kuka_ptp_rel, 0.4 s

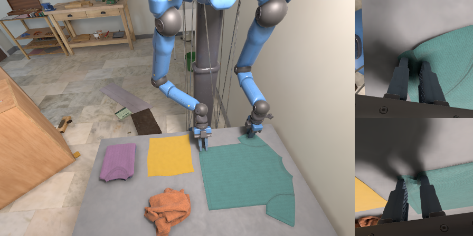R joints -45 -26 111 -28 -61 54, 340 -83 820, 58 0 -81, 0 100 1, 22. L joints -1 -26 117 0 -91 -90, 270 213 814, 0 0 -100, 100 -1 0, 20. Torso joints 747. Base. Camera 847 -215 1643, -68 0 -73, 7 100 -6

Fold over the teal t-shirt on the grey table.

R: PTP_REL {A1 -0.65, A2 0.31, A3 -0.36, A4 -0.20, A5 -0.35, A6 0.65}
R: GRIP(13.5)
L: PTP_REL {A1 -0.13, A2 0.57, A3 -0.37, A4 0.06, A5 -0.25, A6 -0.05}
L: GRIP(12.2)
